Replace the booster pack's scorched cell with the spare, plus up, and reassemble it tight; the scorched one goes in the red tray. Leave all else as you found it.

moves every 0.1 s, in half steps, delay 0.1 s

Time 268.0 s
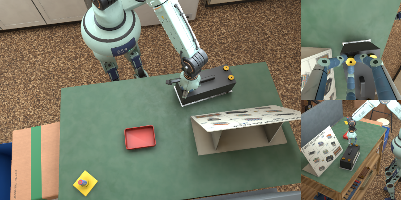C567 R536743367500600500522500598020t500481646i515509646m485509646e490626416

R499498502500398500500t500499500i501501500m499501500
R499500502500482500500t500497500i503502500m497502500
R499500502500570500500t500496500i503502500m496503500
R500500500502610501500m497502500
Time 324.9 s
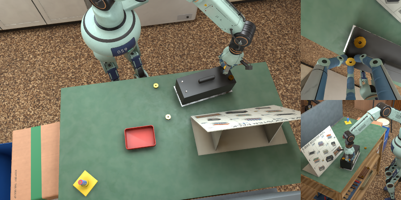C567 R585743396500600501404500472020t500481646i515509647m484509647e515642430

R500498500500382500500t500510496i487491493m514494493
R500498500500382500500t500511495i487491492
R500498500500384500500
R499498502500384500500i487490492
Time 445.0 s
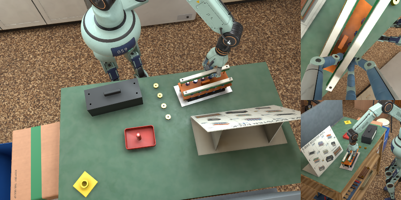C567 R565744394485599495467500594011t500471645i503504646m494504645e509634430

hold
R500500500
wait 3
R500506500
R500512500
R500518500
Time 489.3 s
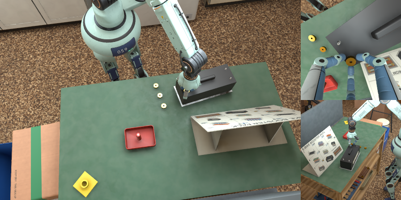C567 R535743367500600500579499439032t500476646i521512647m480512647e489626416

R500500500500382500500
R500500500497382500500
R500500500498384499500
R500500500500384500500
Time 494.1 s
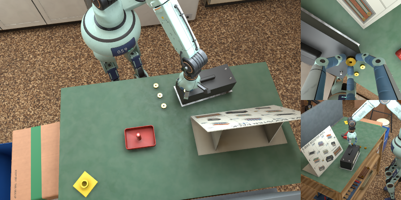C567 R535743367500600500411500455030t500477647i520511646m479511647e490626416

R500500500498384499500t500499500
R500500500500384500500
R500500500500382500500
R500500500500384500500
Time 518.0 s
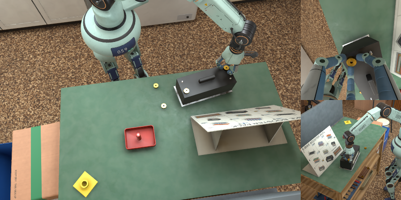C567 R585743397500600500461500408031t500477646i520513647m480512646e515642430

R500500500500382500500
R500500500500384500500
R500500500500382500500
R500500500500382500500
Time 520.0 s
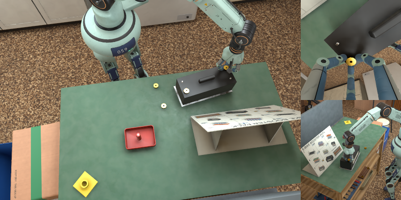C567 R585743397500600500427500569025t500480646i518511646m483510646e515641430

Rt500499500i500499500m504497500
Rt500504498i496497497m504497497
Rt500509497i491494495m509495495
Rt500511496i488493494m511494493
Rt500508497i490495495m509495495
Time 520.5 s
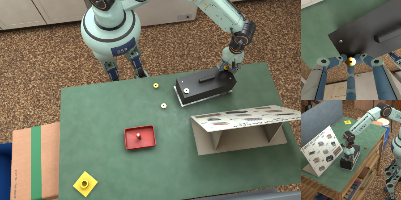C567 R585743397500600500421500561020t500481646i517510646m486508646e515641430

R500498500500508500500
R500498500500550500500
R500500500500594500500
R500500500500612500500
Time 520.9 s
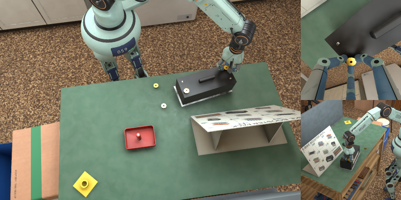C567 R585743397500600500449501586020t500482646i516510646m486508646e515641430

R500500500500616500500t500508496i489493494m510494494
R499500502502616501500t500510496i487493494m512494494
R499498502502618501500i487492493
R499498502502618501500i487493494
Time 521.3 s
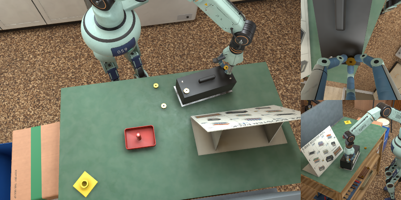C567 R585743397500600500524500597020t500481646i516509646m486508646e515642430

R499500502500618500500
R499500502500618500500t500511495
R499500502502618501500
R500500503502618501500
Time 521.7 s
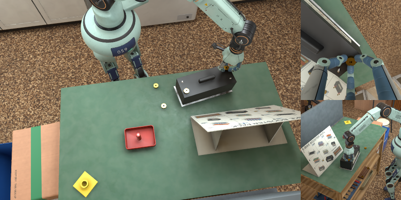C567 R585743396500600500595501531020t500482646i515510646m485508646e515642430

R500500503500616500500
R500500503500616500500m514495493
R500500503500618500500
R500500503501618498500
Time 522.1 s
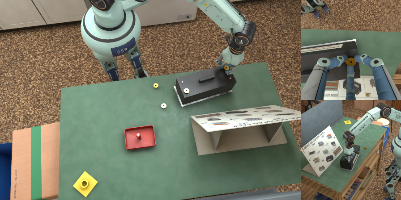C567 R585743396499600500584500445020t500482646i515510646m485508646e515642430

R502500504501618498500
R503500502502616501500
R503500502502616501500
R503500502500618500500
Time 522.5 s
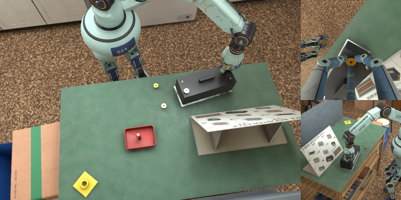C567 R585743397499600501510501401020t500482646i515510646m485509646e515642430

R502500501500618500500
R502500501500616500500
R503500500500618500500
R503500500500616500500
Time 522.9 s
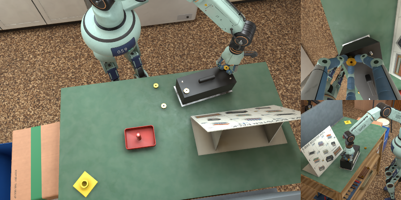C567 R585743397500600500437500423020t500483646i516510646m485509646e515642430

R502500501500618500500t500507497i490494495m510495495
R500500500500618500500t500502499i497498499m504498499
R500500500500602500500t500499500i501500500m499500500
R500500500500518500500t500497500i502502500m497502500
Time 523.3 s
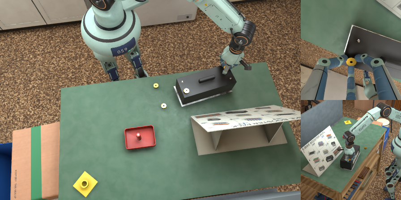C567 R585743397500600500400500508022t500481646i517510647m485509647e515641430

R500500500500430500500t500496500i503502500m496502500
R501500498500390500500
R501500498500384500500
R500500500500384500500t500499500m498501500
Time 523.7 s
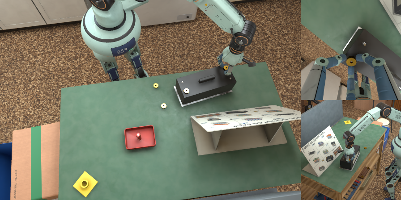C567 R585743397500600500412500452029t500478646i519512647m482511646e515642430

R499500502501382498500t500499500i501500500m498501500
R500500500501380498500
R500500500498384499500
R500502500498382499500
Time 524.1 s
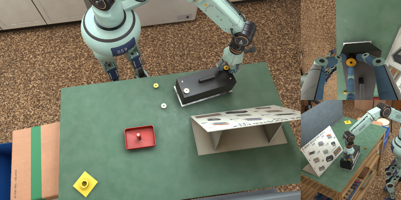C567 R585743397500600500494500400031t500477646i520512647m480512647e515642430

R500500500500384500500
R500500500500384500500
R500500500500384500500
R500500500500382500500
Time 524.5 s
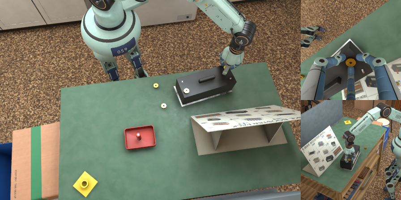C567 R585743397500600500566500425031t500477646i520512647m480512647e515642430

R500500500500382500500
R500500500500384500500
R500500500498384499500
R500500500498382499500
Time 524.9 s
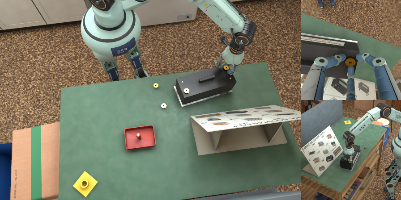C567 R585743397500600500599500516031t500477646i520512647m480512647e515642430

R500500500500384500500
R500500500500382500500
R500500500500382500500
R500500500498384499500
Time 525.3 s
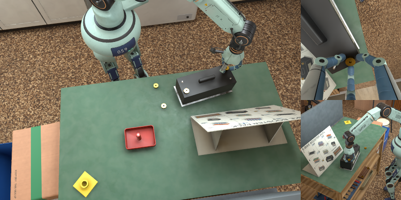C567 R585743397500600500558500581031t500477646i520512647m480512647e515642430

R500500500498384499500
R500500500498382499500
R500500500500384500500t500504500i496497500m504497500
R500500500500382500500
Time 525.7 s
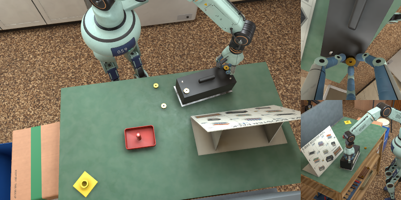C567 R585743397500600500463500593030t500477646i520512647m480512647e515641430

R500500500498390499500t500504500i496497500m504497500
R500500500498432499500t500504500i495497500m505498500
Rt500505500i500499500m505498500
Rt500501500i499498499m501500499
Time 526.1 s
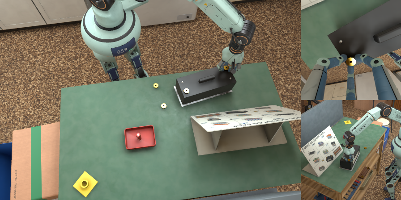C567 R585743397501600500421501561022t500481647i516510647m484509647e515641430

Rt500504497i493495496m506497496
R500502500500508500500t500508496i487492494m511494494
R500500500500550500500t500514493i481488489m518490490
R500500500502594501500t500517492i477486486m521488487
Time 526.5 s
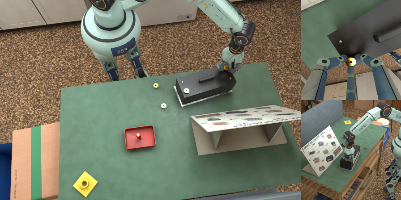C567 R585743397501600499426501567020t500482646i516509647m485508646e515641430

R500500500502614501500t500518491i476486485m522487486
R498500499500618500500t500520489i473485482m524487484
R498500499500618500500t500522487i470484479m527485481
R499500502500618500500t500524486i469483477m528485479
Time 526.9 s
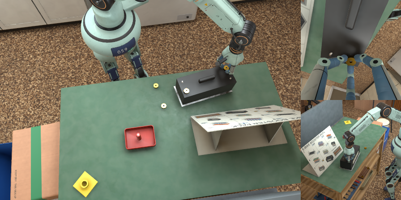C567 R585743397500600499502501600018t500482646i515509646m486507646e515641430

R499500502502616501500
R499500502502616501500t500523487i470483478
R499498502500618500500
R498498503500620500500
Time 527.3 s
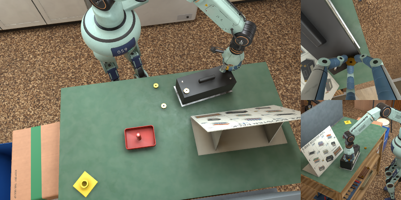C567 R585743396500600500579501561018t500483646i515509646m486507646e516642430

R499500504502618501500
R499500504502618501500
R499500504500618500500
R500500503500616500500
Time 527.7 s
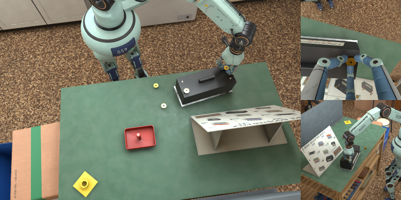C567 R585743396499600500594500465018t500483646i515509646m485507646e515642430

R502500504500616500500i471482478m529486480
R502500504500618500500
R502500504500618500500
R502500504501616498500
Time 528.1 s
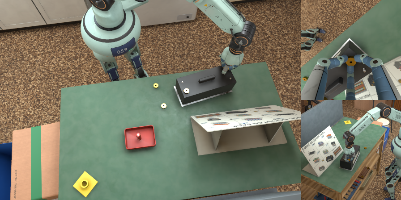C567 R585743396499600500541500409018t500483646i515509646m486507646e515642430

R503500502501616498500
R503500502502618501500
R503500502502616501500
R504500501500618500500
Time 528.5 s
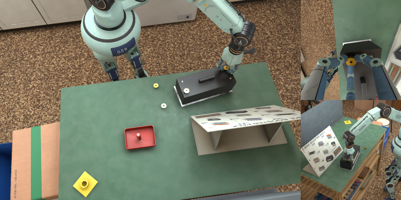C567 R585743397500600500455500411018t500483646i515509646m486508646e515642430

R504500501500618500500
R503500500500616500500t500517491i476486485m523489486
R503500500500618500500t500506497i491495496m508496496
R503500500500602500500t500499500i500501500m499500500
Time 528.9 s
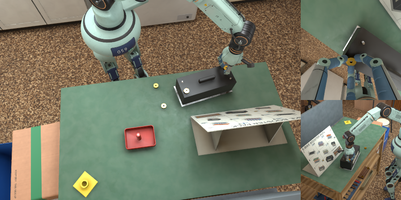C567 R585743397500600500402500479018t500483646i516508646m486508646e515642430

R501500498500520500500t500497500i502502500m497501500
R501500498501430498500t500496500i502503500m496501500
R500500500501392498500
R500500500500384500500t500499500m499501500
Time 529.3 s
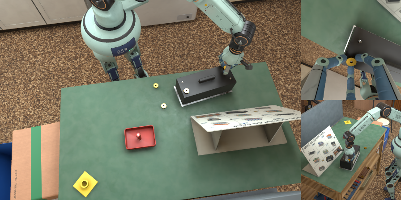C567 R585743397500600500404501472026t500479646i519511647m483510646e515642430

R500502500498384499500
R500502500498384499500t500499500i501500500m498501500
R500500500500382500500i502500500m498501500
R500500500500384500500
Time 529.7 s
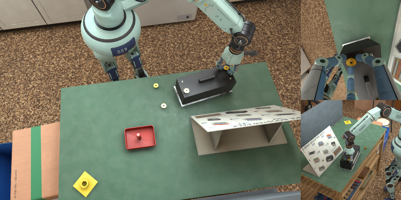C567 R585743397500600500472500404029t500478646i520511647m481511646e515642430

R500500500500382500500
R500500500500382500500
R500500500500384500500t500499500m499500500
R500500500500382500500t500499501
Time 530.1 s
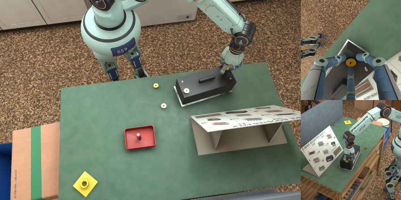C567 R585743397500600500548500412030t500477646i521512647m480511646e515642430

R500500500500382500500
R500502500500384500500
R500500500500384500500m500501500
R500500500500384500500
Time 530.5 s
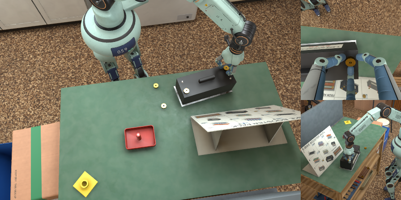C567 R585743397499600500600501494031t500477647i521512646m480511646e516642430

R500500500498382499500
R500500500498382499500
R500500500500382500500
R500500500500382500500
